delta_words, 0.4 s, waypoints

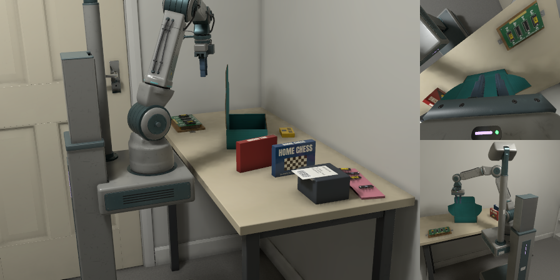R -35 369 2037, 1 100 0, 19 -1 98, 23. Base. Camera 635, -1 30 95, 100 3 0

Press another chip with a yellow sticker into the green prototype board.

R right 76 up 76 near 101 cw 26 B500500500
